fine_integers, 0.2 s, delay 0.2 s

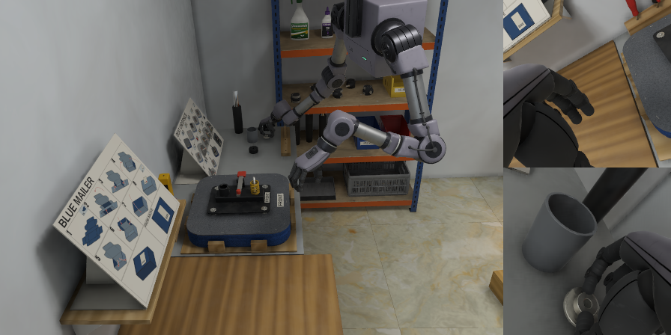R 314 -597 18, 2 -4 -100, 50 -87 5, 8, tips 15 29 108, 22 61 110, 5 44 65, -12 41 57, -27 39 53. L 389 330 322, 0 0 -100, -100 0 0, 60, tips 15 -9 125, 24 -85 126, 5 -85 125, -14 -85 122, -36 -85 110. Base. Camera 765 1495 1143, -14 -84 -52, -98 21 -7
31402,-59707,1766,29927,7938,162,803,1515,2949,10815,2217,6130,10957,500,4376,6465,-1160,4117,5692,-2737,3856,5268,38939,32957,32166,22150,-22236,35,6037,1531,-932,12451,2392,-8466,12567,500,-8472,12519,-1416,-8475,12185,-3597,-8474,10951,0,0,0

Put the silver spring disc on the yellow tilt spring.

31978,-57896,8774,29934,7949,154,0,1839,4820,9883,2119,4250,9751,500,4477,6288,-1146,4125,5658,-2725,3908,5165,38939,32950,32165,22154,-22238,33,5997,1526,-958,12450,2400,-8449,12567,500,-8456,12516,-1408,-8431,12184,-3592,-8472,10953,1,4,1
